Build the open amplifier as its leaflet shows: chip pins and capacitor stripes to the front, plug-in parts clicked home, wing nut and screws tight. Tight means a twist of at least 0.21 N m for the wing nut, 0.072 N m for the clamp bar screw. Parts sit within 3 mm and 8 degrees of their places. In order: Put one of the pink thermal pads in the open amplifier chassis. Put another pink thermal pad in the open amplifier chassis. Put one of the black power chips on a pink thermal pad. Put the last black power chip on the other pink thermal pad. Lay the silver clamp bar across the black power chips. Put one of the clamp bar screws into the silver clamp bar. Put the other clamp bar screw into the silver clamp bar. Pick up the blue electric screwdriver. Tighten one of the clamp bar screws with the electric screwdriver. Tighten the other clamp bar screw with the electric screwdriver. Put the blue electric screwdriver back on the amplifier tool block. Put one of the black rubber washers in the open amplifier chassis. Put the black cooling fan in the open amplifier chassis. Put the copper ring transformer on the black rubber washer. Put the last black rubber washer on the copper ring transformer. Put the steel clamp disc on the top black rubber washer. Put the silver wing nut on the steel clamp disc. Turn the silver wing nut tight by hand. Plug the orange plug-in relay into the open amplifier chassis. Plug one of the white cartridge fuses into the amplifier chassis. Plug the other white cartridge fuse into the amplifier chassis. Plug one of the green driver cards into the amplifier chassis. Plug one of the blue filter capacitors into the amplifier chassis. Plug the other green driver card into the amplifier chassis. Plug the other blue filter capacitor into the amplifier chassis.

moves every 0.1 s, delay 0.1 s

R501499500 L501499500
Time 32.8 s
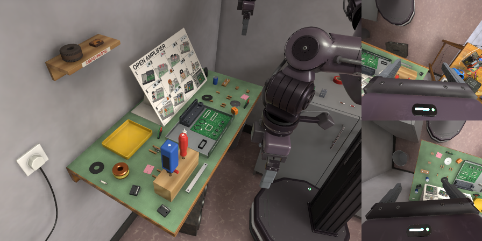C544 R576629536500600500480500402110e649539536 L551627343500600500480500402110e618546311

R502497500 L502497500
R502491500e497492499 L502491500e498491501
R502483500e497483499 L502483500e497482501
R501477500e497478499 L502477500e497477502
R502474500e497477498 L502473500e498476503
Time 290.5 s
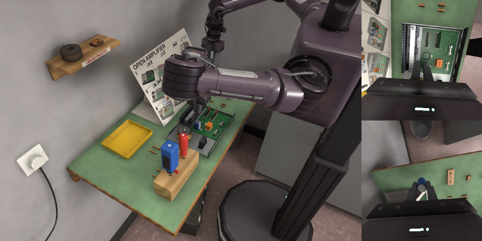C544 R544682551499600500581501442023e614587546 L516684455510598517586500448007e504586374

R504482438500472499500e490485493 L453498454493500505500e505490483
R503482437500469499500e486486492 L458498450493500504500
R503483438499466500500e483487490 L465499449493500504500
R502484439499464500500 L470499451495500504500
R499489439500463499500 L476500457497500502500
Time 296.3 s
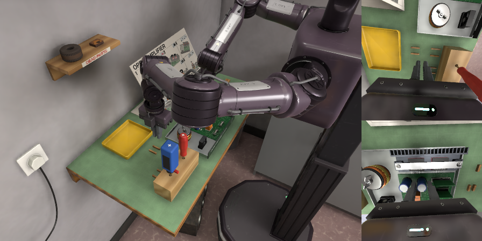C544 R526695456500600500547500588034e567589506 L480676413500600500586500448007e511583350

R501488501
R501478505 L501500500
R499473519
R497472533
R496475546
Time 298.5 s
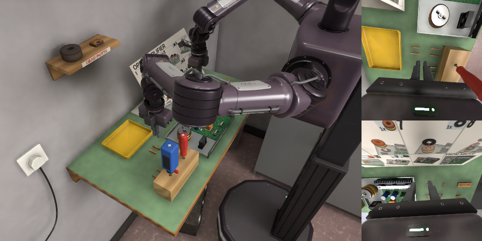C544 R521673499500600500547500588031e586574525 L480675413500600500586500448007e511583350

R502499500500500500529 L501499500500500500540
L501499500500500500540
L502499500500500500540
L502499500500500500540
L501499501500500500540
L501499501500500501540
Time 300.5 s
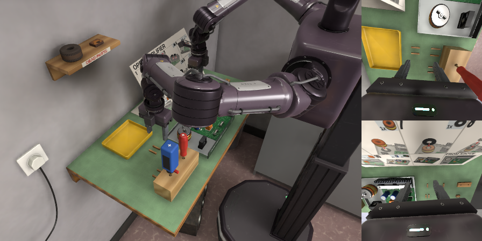C544 R521673499500600500547500588060e586574525 L479675413500600500586501448060e511583350

done
